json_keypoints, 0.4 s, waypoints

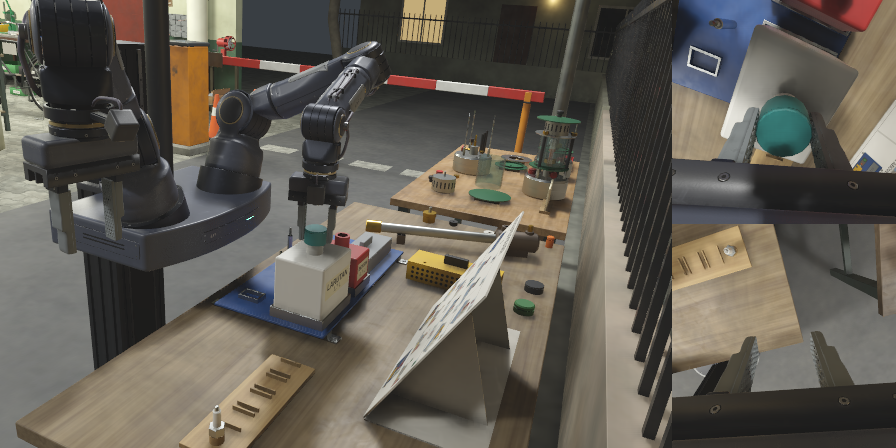R 351 -540 336, 0 0 -100, -17 -99 0, 48. L 403 -46 188, 0 0 -100, 95 31 0, 45. Base. Camera 849 -965 592, -38 86 -35, 90 43 7
{"right": {"points": [350.8, -539.7, 456.2, 357.0, -506.2, 336.3, 345.3, -572.9, 336.1]}, "left": {"points": [403.2, -45.8, 308.3, 433.7, -35.7, 188.3, 372.1, -55.7, 188.4]}, "base": [0.0, 0.0, 0.000]}

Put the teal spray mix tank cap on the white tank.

{"right": {"points": [351.0, -539.1, 456.2, 357.3, -506.1, 336.1, 345.7, -572.9, 336.3]}, "left": {"points": [403.6, -46.2, 307.4, 440.8, -34.3, 187.1, 364.8, -58.8, 187.7]}, "base": [-0.2, 0.5, 0.000]}
